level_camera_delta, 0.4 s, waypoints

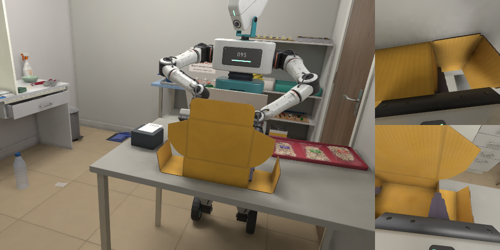R 29 446 969, -17 76 -63, -97 0 26, 0. L 264 511 892, -19 68 -71, 97 0 -26, 3. Base. Camera 531, 2 33 94, 100 -6 0

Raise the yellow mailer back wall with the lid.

R498496499501500500540 L505513499501501500497 B500500500
